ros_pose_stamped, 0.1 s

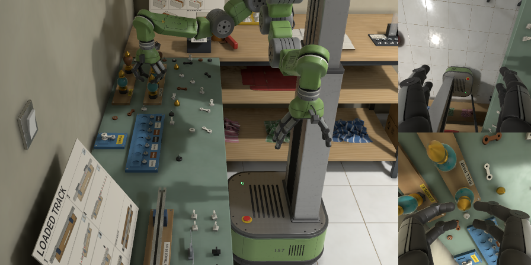R 556 -25 97, -1 0 -100, -91 41 1, 30, tips 18 -23 131, 18 23 131, -18 22 131, -18 -22 130. L 54 566 209, 0 0 -100, 100 7 0, 126, tips 18 74 147, 18 -74 147, -18 -74 147, -18 74 147. Base. Camera 348 1728 1016, 0 -83 -56, -100 0 -1
right_pose: {position: {x: 0.5562, y: -0.0252, z: 0.0970}, orientation: {x: 0.542, y: -0.840, z: -0.003, w: 0.003}}
right_gripper: {position: 0.0299}
right_thumb: {thumb_x: 0.0179, thumb_y: -0.0230, thumb_z: 0.1306}
right_index: {index_x: 0.0184, index_y: 0.0229, index_z: 0.1308}
right_middle: {middle_x: -0.0184, middle_y: 0.0220, middle_z: 0.1307}
right_ring: {ring_x: -0.0184, ring_y: -0.0218, ring_z: 0.1302}
left_pose: {position: {x: 0.0542, y: 0.5656, z: 0.2093}, orientation: {x: 0.683, y: 0.730, z: 0.000, w: 0.001}}
left_gripper: {position: 0.1261}
left_thumb: {thumb_x: 0.0184, thumb_y: 0.0740, thumb_z: 0.1466}
left_index: {index_x: 0.0184, index_y: -0.0741, index_z: 0.1465}
left_middle: {middle_x: -0.0184, middle_y: -0.0741, middle_z: 0.1465}
left_ring: {ring_x: -0.0184, ring_y: 0.0741, ring_z: 0.1465}
base: {forward: 0.0000, left: 0.0000, turn_left: 0.000}

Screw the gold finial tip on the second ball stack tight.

right_pose: {position: {x: 0.5472, y: -0.0244, z: 0.0974}, orientation: {x: 0.747, y: -0.664, z: -0.001, w: 0.004}}
right_gripper: {position: 0.0300}
right_thumb: {thumb_x: 0.0179, thumb_y: -0.0237, thumb_z: 0.1306}
right_index: {index_x: 0.0184, index_y: 0.0234, index_z: 0.1308}
right_ring: {ring_x: -0.0184, ring_y: -0.0213, ring_z: 0.1299}
left_pose: {position: {x: 0.0541, y: 0.5655, z: 0.2094}, orientation: {x: 0.683, y: 0.730, z: 0.000, w: 0.001}}
base: {forward: 0.0000, left: 0.0001, turn_left: 0.000}
